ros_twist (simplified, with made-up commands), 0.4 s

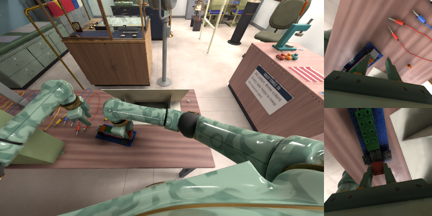R 408 103 80, 0 0 -100, 89 -46 0, 30. L 508 294 124, -1 -1 -100, 99 13 -1, 45. Base. Camera 124 -17 613, 60 -14 -79, -23 -97 0

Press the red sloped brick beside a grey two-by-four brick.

right_twist: {linear: {x: 0.000, y: 0.000, z: 0.000}, angular: {x: 0.00, y: 0.00, z: 0.00}}
right_gripper: {position: 0.000}
left_twist: {linear: {x: 0.020, y: 0.036, z: -0.010}, angular: {x: 0.01, y: 0.00, z: 0.47}}
left_gripper: {position: 0.045}
cmd_vel: {linear: {x: 0.000, y: 0.000}, angular: {z: 0.000}}
